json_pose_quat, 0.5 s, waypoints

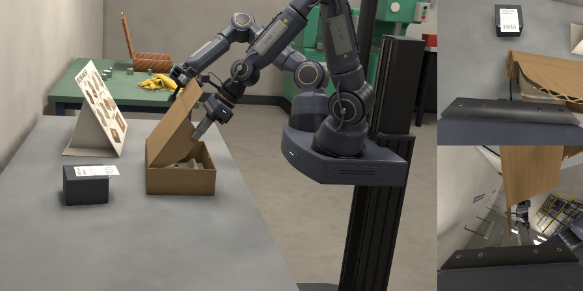R 512 -50 1077, -4 100 4, -84 -1 -54, 30. L 504 201 978, 56 2 -83, 8 -100 3, 2. Base. Camera 661 1673 1392, -14 -95 -28, -99 13 8
{"right": {"position": [0.512, -0.050, 1.077], "rotation": [0.626, -0.613, 0.321, 0.360], "gripper": 0.030}, "left": {"position": [0.504, 0.201, 0.978], "rotation": [0.004, 0.956, 0.041, 0.291], "gripper": 0.002}, "base": [0.000, 0.000, 0.000]}

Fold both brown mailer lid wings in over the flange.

{"right": {"rotation": [0.626, -0.613, 0.322, 0.360], "gripper": 0.000}, "left": {"position": [0.504, 0.201, 0.977], "rotation": [0.009, 0.956, 0.043, 0.291], "gripper": 0.040}}
